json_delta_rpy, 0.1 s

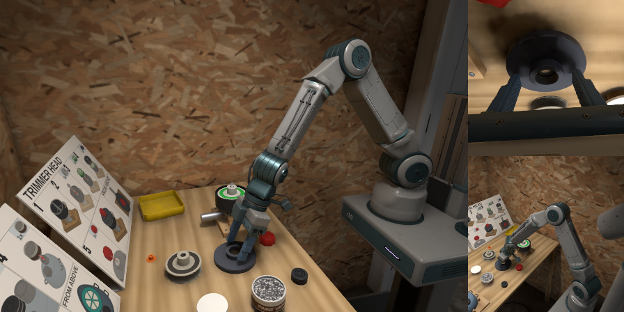R 609 80 876, 38 6 -92, -15 99 0, 69. Base. Camera 742 654 1341, -20 -92 -34, -98 21 0

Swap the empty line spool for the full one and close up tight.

{"arm": {"position": {"x": 0.8, "y": -0.6, "z": -0.7}}}
